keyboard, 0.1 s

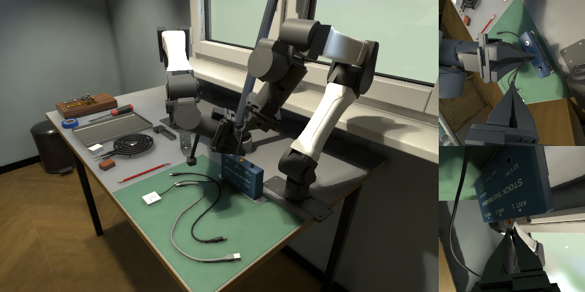R 56 395 662, 93 36 2, 0 -4 100, 8. L 57 304 621, -50 87 4, 86 50 -11, 0. Camera 513, 0 49 87, 100 1 0

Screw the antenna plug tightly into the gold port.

R> x6
